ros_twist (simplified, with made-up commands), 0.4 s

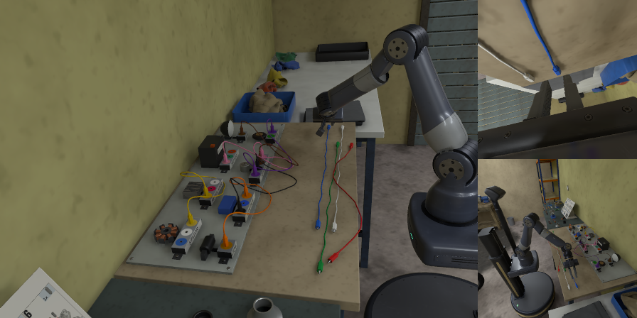R 444 -394 48, 2 -76 -65, 100 2 1, 21. Base. Camera 372 1089 684, 26 -85 -46, -96 -24 -11

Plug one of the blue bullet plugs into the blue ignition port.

twist: {linear: {x: -0.002, y: -0.021, z: -0.009}, angular: {x: 0.00, y: 0.00, z: 0.01}}
gripper: {position: 0.021}
cmd_vel: {linear: {x: 0.000, y: 0.000}, angular: {z: 0.000}}
